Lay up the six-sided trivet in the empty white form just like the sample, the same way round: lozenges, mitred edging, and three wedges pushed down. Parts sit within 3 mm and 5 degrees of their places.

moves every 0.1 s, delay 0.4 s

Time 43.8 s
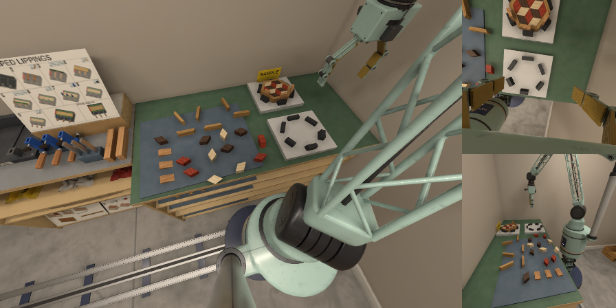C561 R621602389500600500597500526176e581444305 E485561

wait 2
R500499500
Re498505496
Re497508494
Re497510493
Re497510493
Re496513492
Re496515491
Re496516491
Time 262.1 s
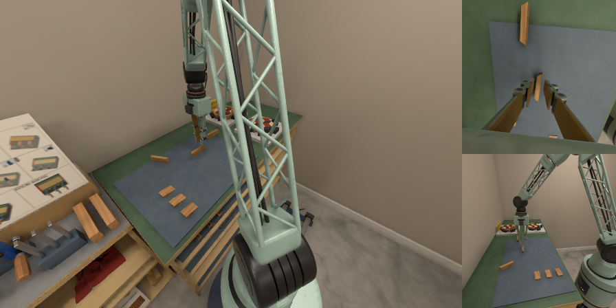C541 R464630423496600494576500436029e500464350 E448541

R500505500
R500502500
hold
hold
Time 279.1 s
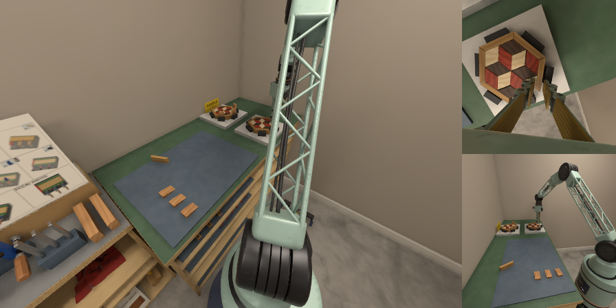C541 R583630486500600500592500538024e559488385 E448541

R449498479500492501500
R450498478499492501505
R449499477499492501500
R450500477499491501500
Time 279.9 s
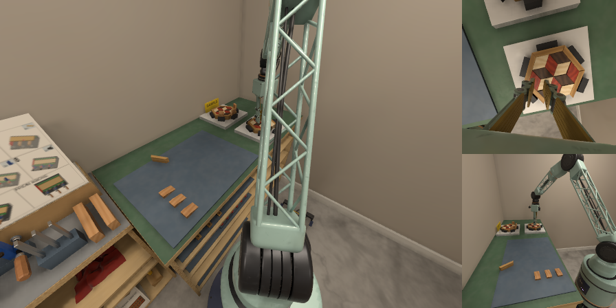C541 R547623470500600502582499557029e539474371 E448541

R451500474499492502500
R451500474499492502500
R452500474499492502500
R452500474499492503500
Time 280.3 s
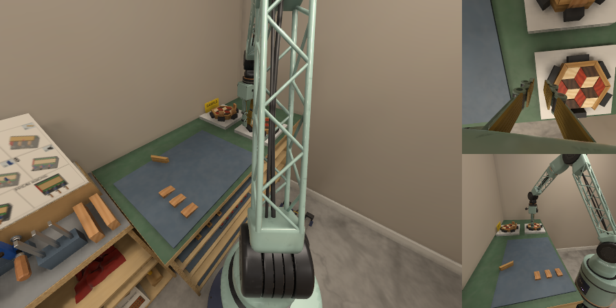C541 R528623460499600502576500565029e529468363 E448541

R452500474499492503500
R452499473499492502500
R452500473499492502500
R452500473499491502500
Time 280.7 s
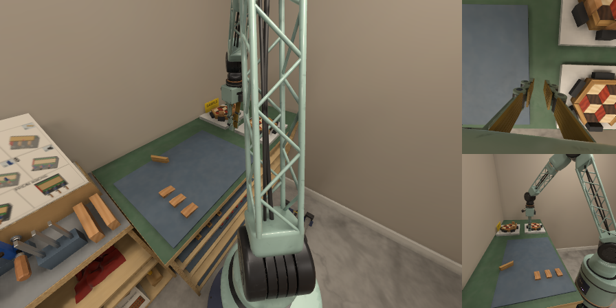C541 R506623449499600502567500574029e519464355 E448541

R452500473499491502500
R452500473499492503500
R452500473499492503500
R452500473499492502500
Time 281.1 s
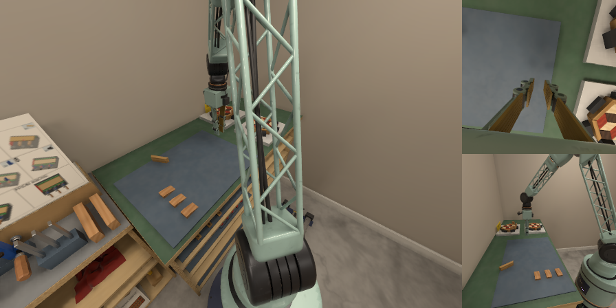C541 R485623437498600502557500582029e510461348 E448541

R451500473499492502500
R452500474499492503500
R452500474499492503500
R451500473499492503500
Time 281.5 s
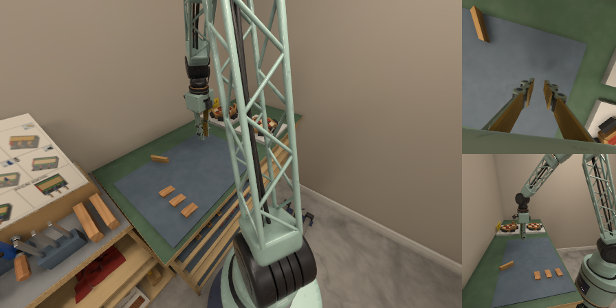C541 R464623424497600502546500589029e500459341 E448541

R450501473500492502500
R452502474500492502500
R454505476499492503500
R461506480499493503500
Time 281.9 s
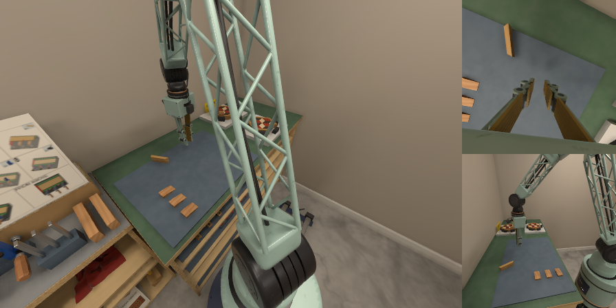C541 R443623412496600502535500594029e491459336 E448541

R472507487499495502500
R484508493499497502500
R493506497
hold
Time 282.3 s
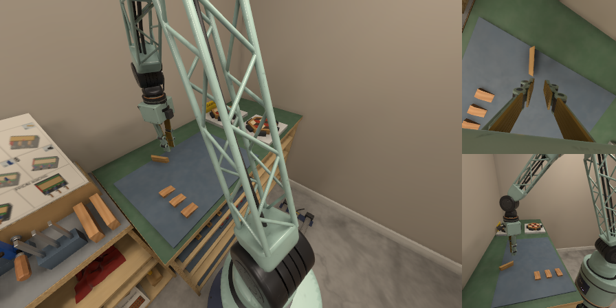C541 R421625400495600502523499597029e482460332 E448541

hold
hold
hold
R500504502
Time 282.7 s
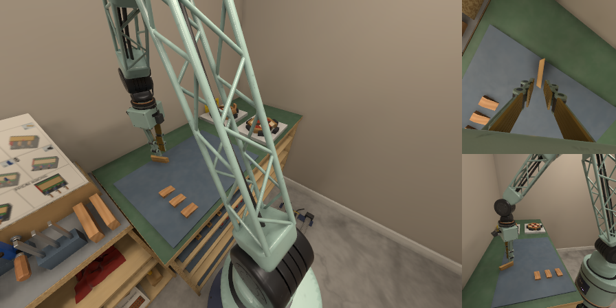C541 R417627397494600502520499598029e479462332 E448541

R501508503
R501514502
R500516500500499501500
R499516500
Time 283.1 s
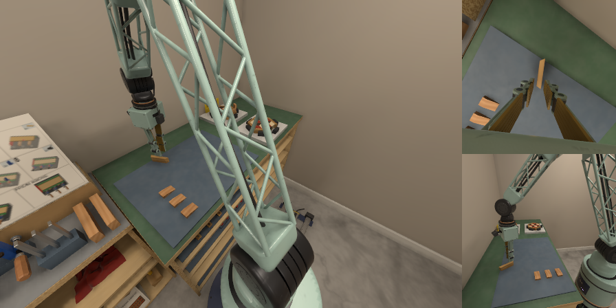C541 R417628398493600502520500598029e479462333 E448541

R500513500500500500500
R500508500
R500505500
hold
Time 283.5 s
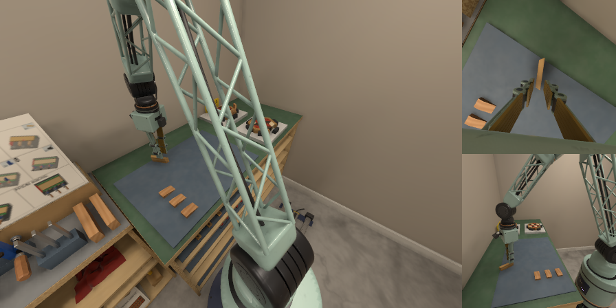C541 R417634398493600501520500598029e477464336 E448541

hold
hold
R500500500500500500481
hold
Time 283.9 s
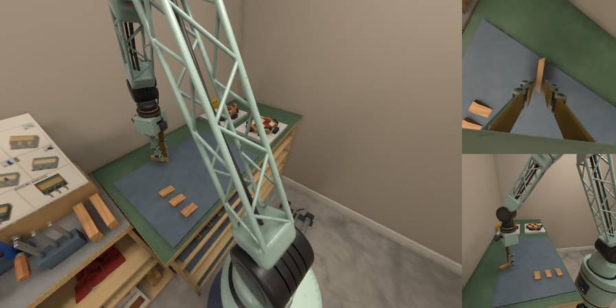C541 R417637398493600501520500598029e475465338 E448541

hold
hold
hold
hold
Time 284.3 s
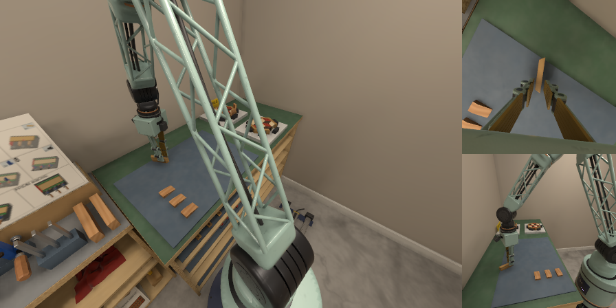C541 R417637398493600501520500598025e475465338 E448541

R500500500500500500495
R500500500500500500504
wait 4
R500494500
R500486500
R501477500
R502473501500502500500
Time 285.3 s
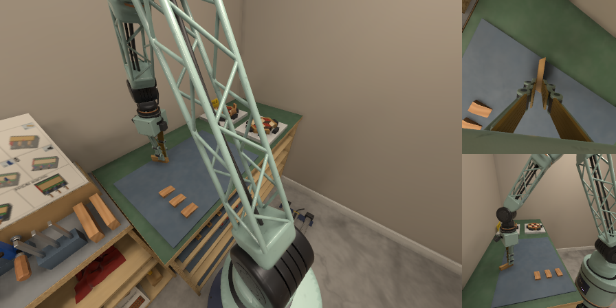C541 R417637398493600501520500598015e475465338 E448541

R513471505499508500500
R526473511498513499500
R538480517498516499500
R545488520498517499500
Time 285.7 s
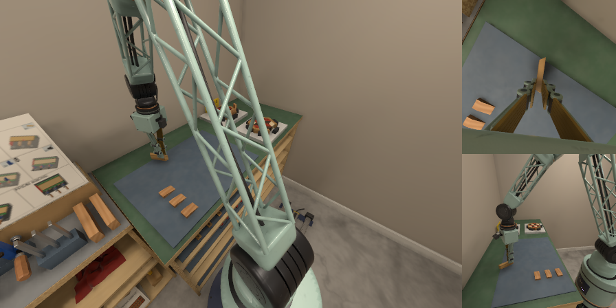C541 R417628398493600502521500598015e480462333 E448541

R549494521499517499500
R549498520499517498500
R549500520499518497500
R550501521499518497500
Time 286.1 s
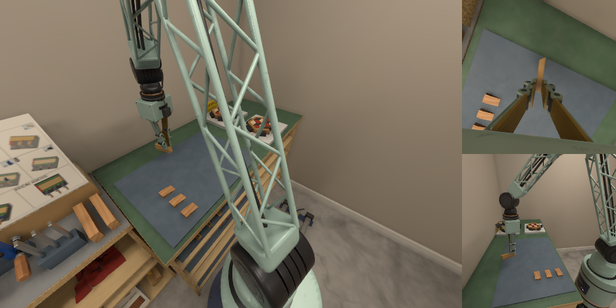C541 R430619404493600501540502592015e491458332 E448541

R549501521500517497500
R549501521500517497500
R549501520500518497500
R550501520500518497500
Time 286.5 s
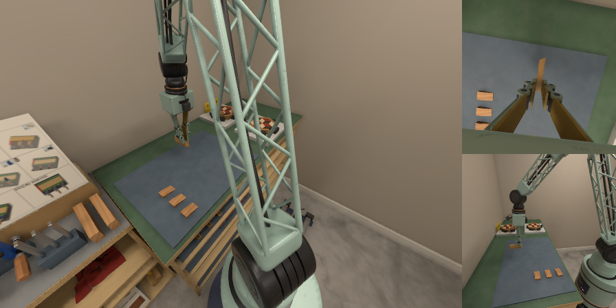C541 R451618413493600500563505578015e501456335 E448541

R549501521500517497500
R549501521499517497500
R550501521499518497500
R550501521500518497500
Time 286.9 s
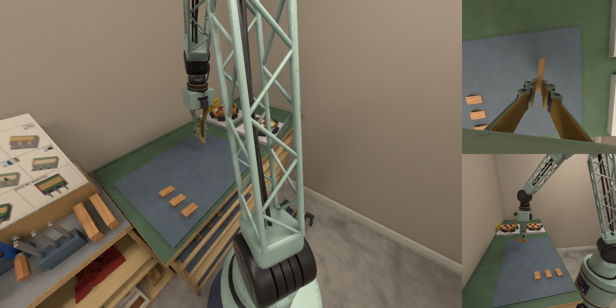C541 R476618424494600500583505556015e510456339 E448541

R549500521500518497500
R549501521500517497500
R549501521500517497500
R549501521500518498500
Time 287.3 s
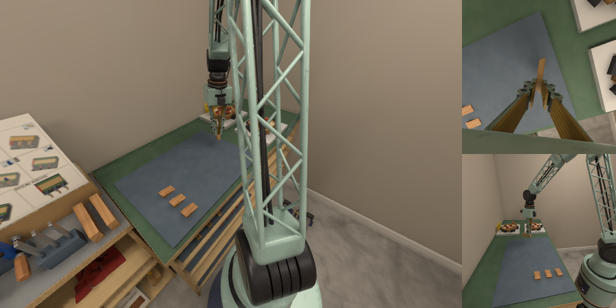C541 R494618432495600500594505534015e518458344 E448541

R549501521501518498500
R549501520501517497500
R549501521500517497500
R549501521500518497500
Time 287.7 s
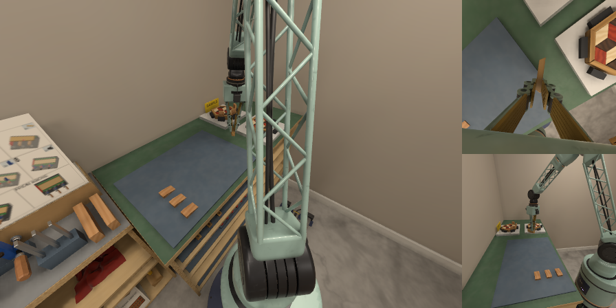C541 R516618441496600499600504508015e527460350 E448541

R549502521500518497500
R549502521501517497500
R550502522501517498500
R549502521501517498500
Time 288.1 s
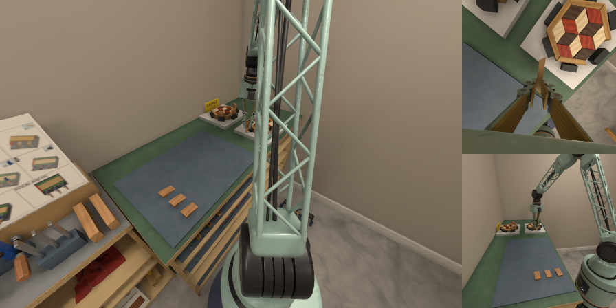C541 R537618450497600499598503481015e537464357 E448541

R545504519500516498500
R539505516500514497500
R528506512501510497500
R516505507501506498500
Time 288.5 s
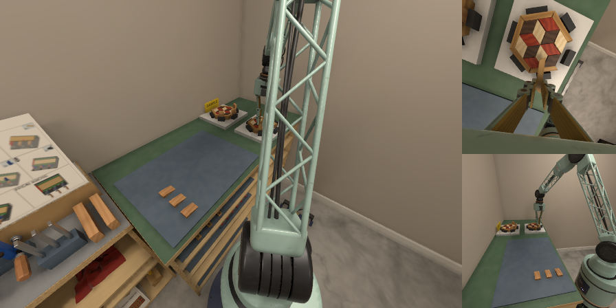C541 R559618460498600499590502456015e547469364 E448541

R506503504
R501502501501501499500
hold
hold
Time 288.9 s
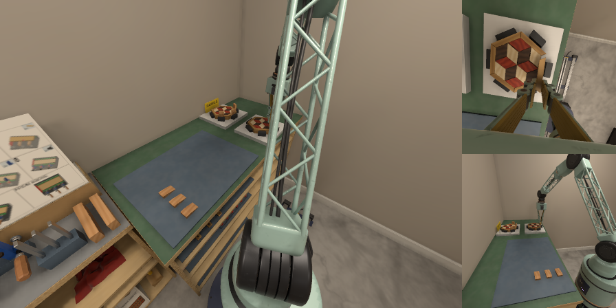C541 R574620466499600499580500440015e553474369 E448541

hold
R500503501
R500507502
R500512502
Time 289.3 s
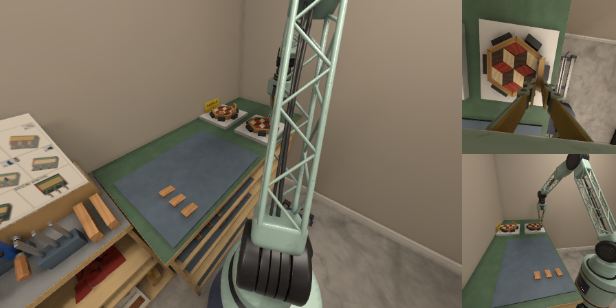C541 R575621466500600500579500439015e553474369 E448541

R499516501
R498517501
R498515501
R499510501
